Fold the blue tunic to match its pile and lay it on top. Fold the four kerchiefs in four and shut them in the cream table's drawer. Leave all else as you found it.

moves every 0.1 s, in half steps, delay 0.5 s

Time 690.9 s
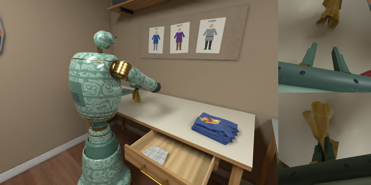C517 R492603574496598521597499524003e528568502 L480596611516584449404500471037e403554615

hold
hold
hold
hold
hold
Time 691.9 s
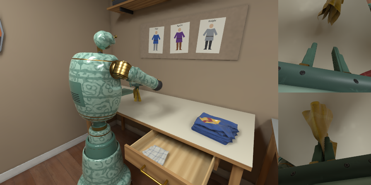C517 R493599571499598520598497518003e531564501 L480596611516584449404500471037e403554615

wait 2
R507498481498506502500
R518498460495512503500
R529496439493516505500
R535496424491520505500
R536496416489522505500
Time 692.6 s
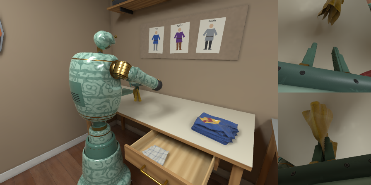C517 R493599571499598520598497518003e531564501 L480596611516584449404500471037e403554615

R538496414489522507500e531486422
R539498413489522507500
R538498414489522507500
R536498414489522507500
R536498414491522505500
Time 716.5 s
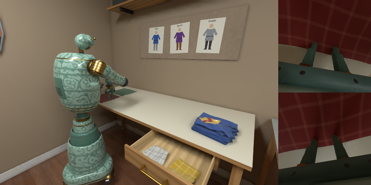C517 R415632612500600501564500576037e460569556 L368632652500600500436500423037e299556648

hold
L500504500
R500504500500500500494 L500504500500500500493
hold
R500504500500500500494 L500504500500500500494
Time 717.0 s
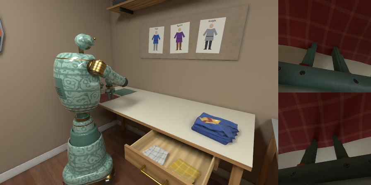C517 R415632613500600501564500577029e460570556 L368633652500600500436500423035e299556648

hold
R502504500500500500494 L500504500500500500494
hold
R500504498500502500496 L500504500500500500496
hold
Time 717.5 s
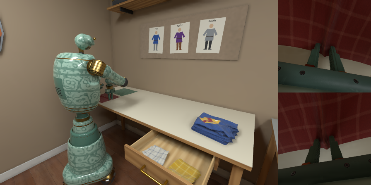C517 R415632613500600501564500577017e460570556 L368633652500600500436500423017e299556648

R500504500500500500495 L498504500500500500495
hold
hold
hold
L500506500
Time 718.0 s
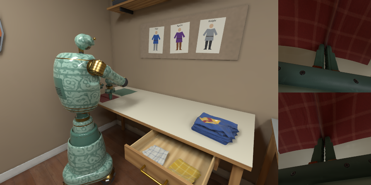C517 R415632613500600501565500576005e460570556 L368633652500600500436500423005e299556648

hold
L498504500
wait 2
R500492500 L500492500
R502480498 L500478500
R502462498 L500460500
R500448498498500500500 L498448498
R500444500 L498444498500502500500
R498444500 L500444500
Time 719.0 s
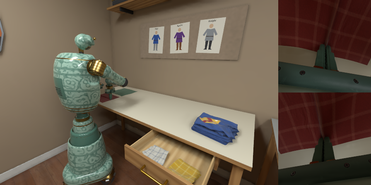C517 R415632613500600501565500576002e460569556 L368632652500600500436500423002e299556648

R498444500 L502444500498500500500
R500444500 L500444498
R500446500498498500500 L498444498
R500444500 L500444498
R500444498 L500444500
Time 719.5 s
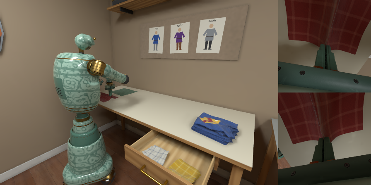C517 R415619613500600500565500576002e463561559 L368619652501600501435501424002e297550648

R500446498 L500446500
R500456500 L500456498
R500468500 L500470500
R500484500 L500484500
hold
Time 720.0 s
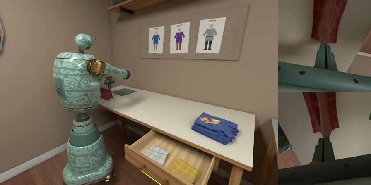C517 R415605613500600500564500577002e465553561 L368605652501600500436501423002e295545649

hold
hold
hold
hold
hold
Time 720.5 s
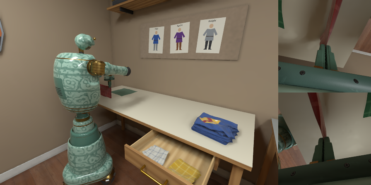C517 R415596613500600499564501577002e467545563 L368596652501600500436500423002e295542650

hold
hold
hold
hold
hold
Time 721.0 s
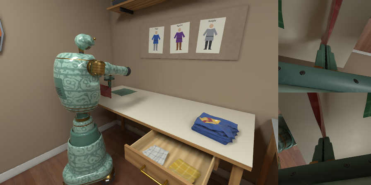C517 R415596613500600499564501577002e467545563 L368596652500600500436500423002e295542650

hold
hold
hold
hold
hold
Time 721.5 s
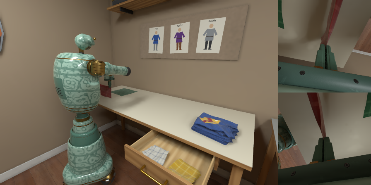C517 R415596613500600499564501577002e467545563 L368596652500600500436500423002e295542650

B500498500
B501489500
B502476500
R505498495 B503464500
B503454500
B504446500
B504441501
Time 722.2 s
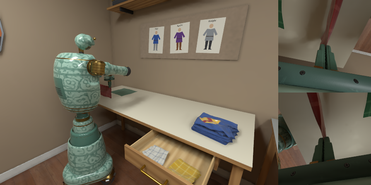C517 R416596612500600499564501577002e468545561 L369597651501600500436500423002e297542649

B504439501
B504439500
B505443500
B504449500
B503458500
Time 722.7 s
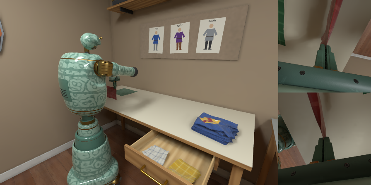C517 R435596598500600499564501577002e484545550 L387596637501600500436500423002e312542637

B502469500
B501481500
hold
hold
B500500500
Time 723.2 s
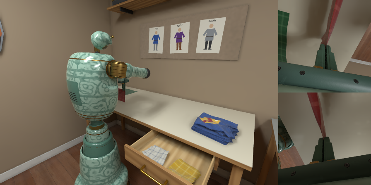C517 R460596579500600499564501577002e509545530 L412596618500600500436500423002e337542617

R504498501500498500500 L503498496500498500500
R518498503500494500500 L510498489500494500500
R527500512500488500500 L514498486500488500500
R536500519500480500500 L518498484500480500500
R543498522502478500500 L525498479500476500500
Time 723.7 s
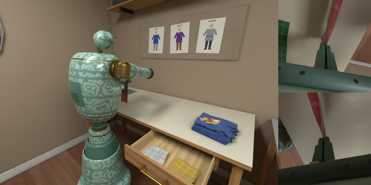C517 R464596575500600499564501577002e516545525 L417597614501600500436500423002e345542612

R548498521502478500500 L528498476500478500500
R548498521500476500500 L526498475500478500500
R546498521500476500500 L523498477500476500500
R545498523500476498500 L525498477498476500500
R545498523502478498500 L525498477498476500500
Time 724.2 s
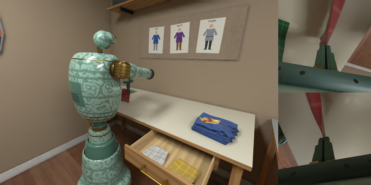C517 R471596578500600499555501584002e518546523 L421596611501600500445500416002e348543613

R544498520502478500500 L525498477500476500500
R546498521500476500500 L526498475500478500500
R543500522500476498500 L530498476500478500500
R539500524502476498500 L532500476500476500500
R537500523502476500500 L534502476500476500500
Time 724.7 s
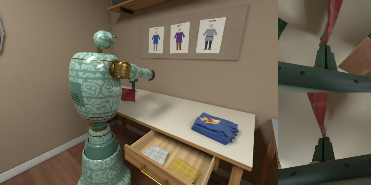C517 R485596585500600500533500594002e519548522 L429596604501600500467500405002e357544616

R537500523500478500500 L536502475498476500500
R535500525500478498500 L538500475498476500500
R535500525502476498500 L538500475500478500500
R535500525502476500500 L538500475500478500500
R535502525502476500500 L538500475500476500500
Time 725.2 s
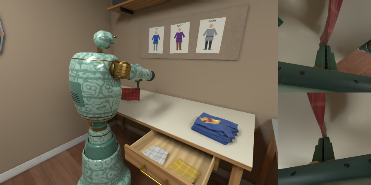C517 R496596590500600500513500599002e518549522 L436596598500600500487500401002e365545618

R535500525502476498500 L536502475500476500500
R535500525502478498500 L536502475500478500500
R531500523500478498500 L534500476500480500500
R524500517500482498500 L527500482500482500500
R516498512502490500500 L516500488500488498500
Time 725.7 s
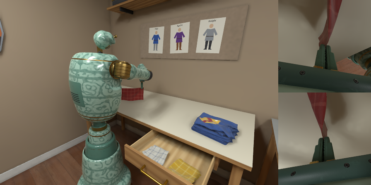C517 R507597598499600500488500599002e513548526 L448596591500600500512500401002e381545620

R507498505502496500500 L507500495
hold
hold
L498498498
hold
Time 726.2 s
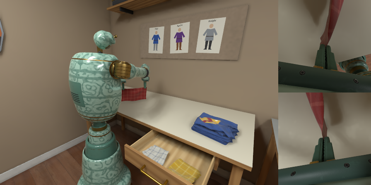C517 R515597603500600500472500596002e506543532 L456597586500600500529500404002e391544619

hold
hold
hold
hold
hold
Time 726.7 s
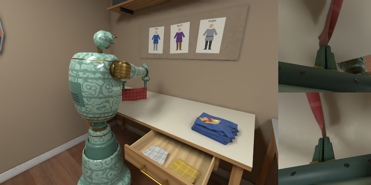C517 R515597604500600500471500596002e506543532 L456597586501600500529500404002e391544619

hold
hold
hold
hold
R501506494502500500500 L501508496502500502500
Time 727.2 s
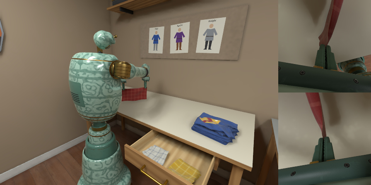C517 R515597604500600500471500596002e506543532 L456597586500600500529500404002e391544619

R504516488504500501500 L503516490506500503500
R507528481508500503500 L507526481508500503500e525518491
R510534475510500503500 L508532475510500503500e532522488
R508536471510500503500 L508536471512498504500
R506534469510498503500 L508534471512498504500
R506534469510498503500 L508534469510500503500
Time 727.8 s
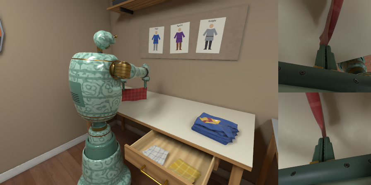C517 R515598603500600501471499596002e507544531 L456598586500600500528501404002e392544619

R508532469509500505500 L508532469510500501500
R508534469510500503500 L506534469510500501500
R508534471510500503500 L506532469510500503500
R508532471512500504500 L508532469512500504500
R508530469514500504500 L508530469514500504500
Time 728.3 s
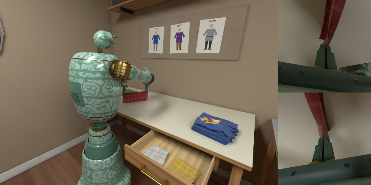C517 R517607596498600509471491595002e519555519 L458607579496599510529511405002e401549616

R508530469517500506500 L508530469518500504500
R508530469521500507500 L508528469520500505500
R508530469521500507500 L508528469521500507500e559510456
R508528469521500507500 L508526469521500507500
R508524469521500507500 L508524469521500507500
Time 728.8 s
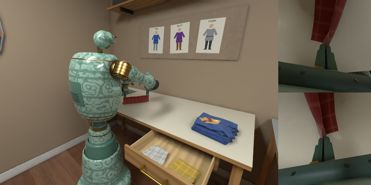C517 R520617587494598520472479594002e527567503 L461617570493598521528522407002e416553609

R506522471521500507500 L508520471522500505500
R506518473523500507500 L506518473522500505500
R508516475523500507500 L506514475519500507500
R505512480518500504500 L505510478515500506500
R502506486512500504500e492516469 L504506484512500504500
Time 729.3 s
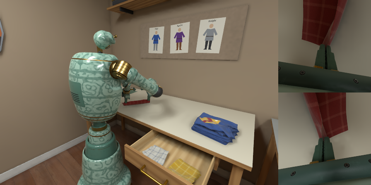C517 R522625579489592538474460588002e531576484 L463625562488591539527541413002e432555596

R501502494506500503500 L501504492
R500502498 L500500498502500500500
hold
hold
R501498490504500499510 L501500490502502500510
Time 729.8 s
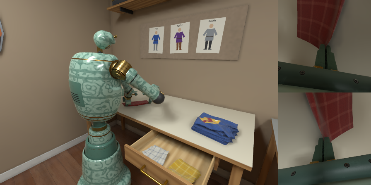C517 R524629572484582554476443579002e530581470 L465629555483582555524557422002e443555582

R503498482506500499500 L504502482504502501500
R505500477504500501500 L505500477504502501500
R505498478504500503500 L505498477504500501500
R505496480502500500500 L505496480502500500500
R504492482 L504492484
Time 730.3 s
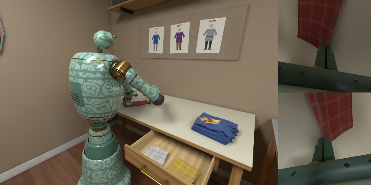C517 R525630572483581556477442578002e529582468 L466629554483581556523559423002e444555581

R504484484496500499500 L504486484496500499500
R504484488494500499500 L504482486494500499500
R501490492 L501488492
Le498504502
hold
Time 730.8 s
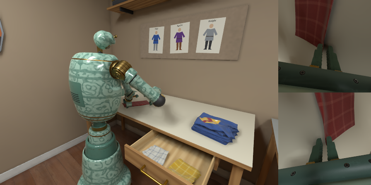C517 R526629567483579559477439576012e530581462 L467629549483579559522561424012e447554575

hold
R498494500498504502500 L501496506498506498500
R496490499495510503505 L504490513494512497505
R494486499495516505500 L505486519490518499500
R492484499493520507503 L509482525486524498503
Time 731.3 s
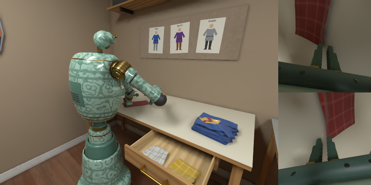C517 R527627564484581557477441577012e532579461 L468627546483581557522559423012e448553575

R494484497491522509500 L508480527486528498500
R492484499491522509503 L508482527486528498503e456514552
R492482497493522507500 L509482525486526496500e453520550
R490482497493522507503 L508482527486526496503
R492484497491522509500 L507482525486528498500
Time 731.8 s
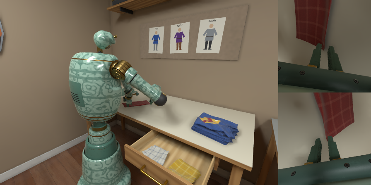C517 R526625564486582555486443581020e532579461 L469624550490584553515554417020e444553583

R492484497491522509503 L509482525486526498503
R490482497491520509500 L508482527486526496500
R488484496493520509503 L507484525486528498503
R486488498493522509500 L508486527488528500500
R484490500492522511503 L508490527488526500503
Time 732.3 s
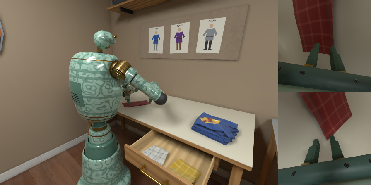C517 R524620563491585552506448585026e533578462 L471620556504590543495543410026e433556594

R480492499492522511500 L508492529488528500500
R476494499494522511500 L508496529488528502503
R476496501494522513500 L508498529489528505500
R476496501494522513505 L508498529489528505500
R476496501494522513500 L508498529490528503500
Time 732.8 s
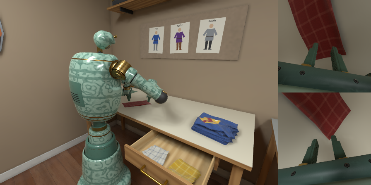C517 R522617562493588547528457586032e534576465 L474615564514595529472531409032e420560604

R476496501494522511503 L508496529490528503505e475510507
R476496499492522511500 L508496529489528505500
R476496499492522513503 L506498529489528505503
R476496501494522513500 L508498529488528502500
R474496500494522513500 L508498529488528502500
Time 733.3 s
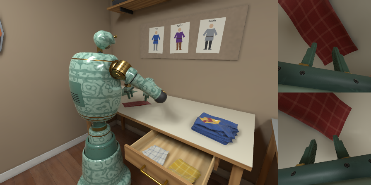C517 R516615562492590543550466579040e533577469 L476614572516598513448520417038e409562608

R474498500494522513500 L509502525490528503500
R473504502494522511504 L513506524490528501504
R471510506494524511500 L517512521488524498500
R471514508494526513500 L520518517488522498500
R468516510494528513500 L522520515486522496500
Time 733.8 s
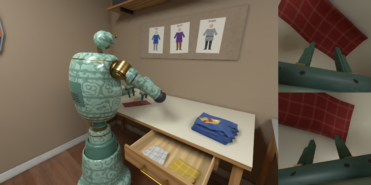C517 R509614562490591539570478568046e532577472 L478614580514599498427509432046e404563610

R471518508494526511500e477520517 L522522513486522496500
R475516507495520509500 L517518510490516497500
R481510505497514508503 L511512508494512497503
R490504503497508504500 L506506503
hold
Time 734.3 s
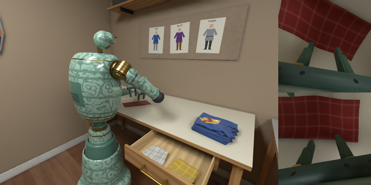C517 R500617564487592537587493548050e529580477 L483617587510598482411501454050e406566608

hold
hold
hold
R498518502500496500500 L498516500500498500500
R495536505500494500500 L496534501500496500500
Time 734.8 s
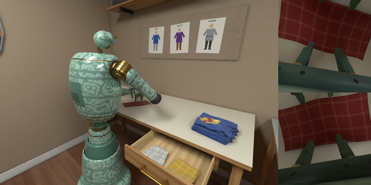C517 R496620566487593535594500535053e526583480 L487621589510596474407500464053e409567606

R495544507502494500500 L494542501500494500500
R495540505502494498500 L494536499
R498524502 L496522499502498498500
hold
hold
hold
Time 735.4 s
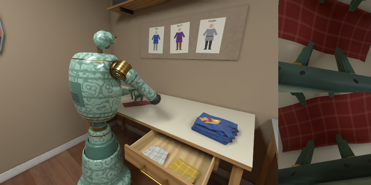C517 R495624566486593534593501537053e525585480 L486625589510596474407499463053e408569605

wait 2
R498502500 L498502500
R498504500 L498506500
R500504498 L500506500
R500504498 L500506498
R500504500500500500497 L500506498
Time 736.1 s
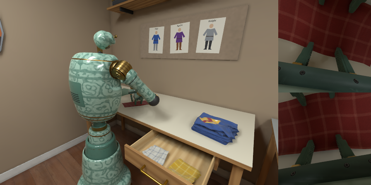C517 R495629567485593535592499540053e523587479 L485630590511596475408501461053e407572604

R500504500 L500504500
R500506500 L500504500
L498506500500500500497
R498504500 L498508500500500500509
R500506500500500500494 L500506500500500500494
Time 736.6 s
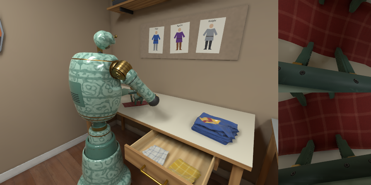C517 R495631567485593535592500540052e522587479 L485632589511596475408501461053e407573603

hold
hold
hold
R500506498498500500493 L498506500500500500492
hold
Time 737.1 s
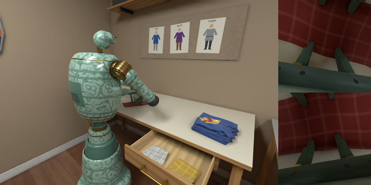C517 R495631567485592535592499540044e522587479 L485632589511596475408500461044e407573603

R500506500500500500493 L500506500500500500494
hold
R500506500500500500492 L500504500500500500492
hold
R500506498498500500493 L500506502500500500493
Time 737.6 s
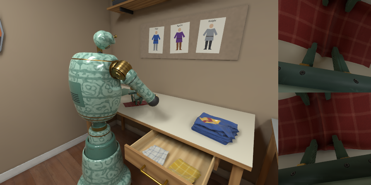C517 R495631567485593535592499540037e522587479 L485632589511596474408500461037e407573603

hold
R500504500498500500493 L500506500500498500493
hold
R500506500500500500495 L498506502502500500495
R500506498500500500495 L498506502502500500495
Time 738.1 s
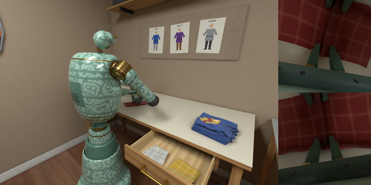C517 R495631567485592535592499540017e522587479 L485632589511596474408500461017e407573603

L498510502500500500500
L498508502
hold
L498506502502500500490
hold
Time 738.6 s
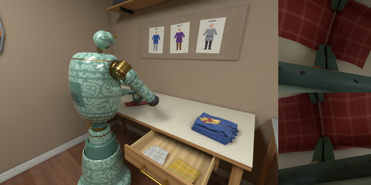C517 R495631567486592535592499540002e522587479 L486631589511596475408500461005e407573603

hold
L500508502
hold
L500506502
hold
